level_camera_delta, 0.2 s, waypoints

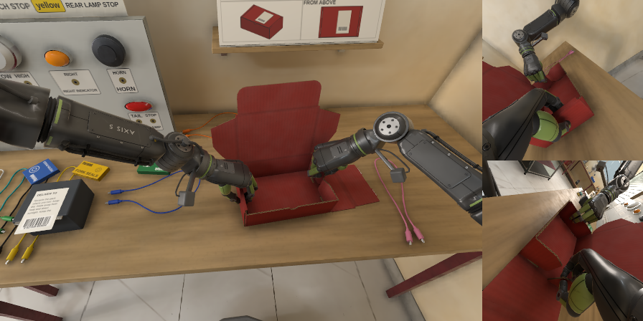R 225 509 408, -4 97 26, -99 0 -15, 0, tips 16 38 105, 19 52 107, 6 46 62, -10 43 56, -22 42 51. L -1 498 323, 16 99 2, -98 16 -14, 5, tips 17 -39 124, 23 -59 125, 6 -58 124, -11 -43 55, -22 -41 51. Base. Camera 546, 0 74 68, 100 0 0

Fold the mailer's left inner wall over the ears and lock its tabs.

R500501500500500500501t503508497i502493495m500499501r500500500l501499501 L500511499499500500495t502479492i499509497m499507497r501501501l501500500 B500500500
